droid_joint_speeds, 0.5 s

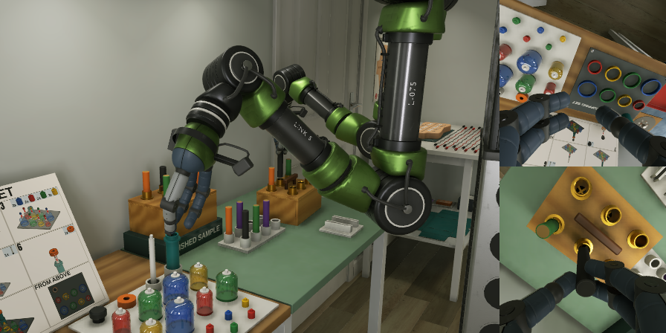R joints 22 8 111 -18 -85 -155, 504 -423 207, -1 2 -100, -63 78 2, 7, tips 0 -13 145, 12 11 146, -12 12 146. L joints 32 -7 140 -32 -98 -125, 362 450 285, 27 8 -96, -10 99 5, 25, tips 0 21 145, 12 -21 146, -12 -20 146. Torso joints 721. Base. Camera -18 1077 554, 37 -89 -25, -92 -39 0

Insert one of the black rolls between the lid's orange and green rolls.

[0.00, -0.04, -0.07, 0.00, 0.10, 0.03, 1.00, 0.000, 0.000, 0.000, 0.000, 0.000, 0.000, 0.000, 0.000, 0.000, 0.00, 0.00, 0.00, 0.00, 0.00, 0.00, 0.81, 0.000, 0.000, 0.000, 0.000, 0.000, 0.000, 0.000, 0.000, 0.000, 0.000, 0.000, 0.000, 0.000]
